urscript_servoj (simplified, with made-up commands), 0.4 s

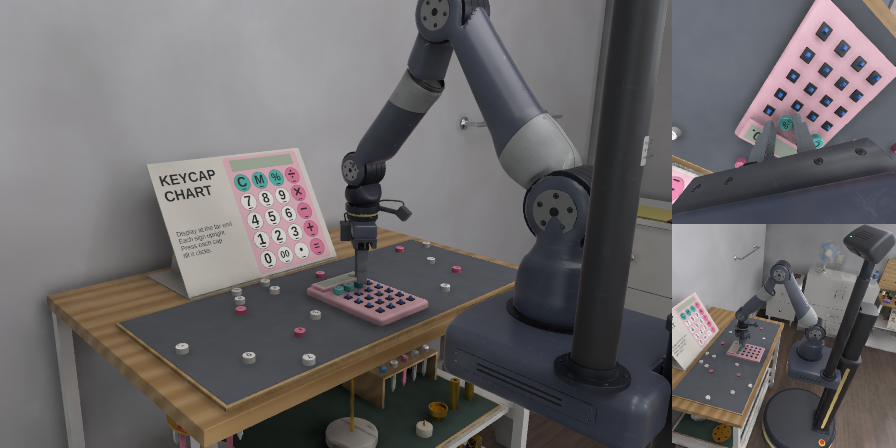R joints -2 44 96 0 39 130, 485 17 54, 0 0 -100, -79 62 0, 26. Torso joints 520. Base. Camera -334 840 474, 71 -65 -26, -67 -74 1
servoj([-0.0376, 0.7740, 1.6779, 0.0049, 0.6855, 2.2694])
rq_move(194)
set_torso([0.520])
set_base([0.000, 0.000, 0.0000])

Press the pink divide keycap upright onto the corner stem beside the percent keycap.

servoj([0.1170, 0.7154, 1.7034, 0.0035, 0.7215, 2.0334])
rq_move(186)
